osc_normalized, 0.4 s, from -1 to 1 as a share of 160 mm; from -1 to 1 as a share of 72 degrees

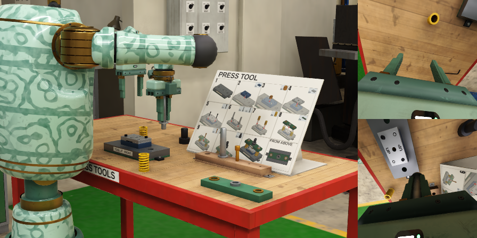R 395 -42 127, -1 0 -100, 97 26 -1, 16. L 431 303 159, -1 0 -100, -97 -26 1, 72. Base. Camera -397 -1616 439, 47 87 -18, 88 -47 0

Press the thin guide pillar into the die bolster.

[-0.364, 0.559, 0.058, -0.006, -0.004, -0.001, 1.00, 0.000, 0.000, 0.000, 0.000, 0.000, 0.000, -0.31, 0.000, 0.000, 0.000]
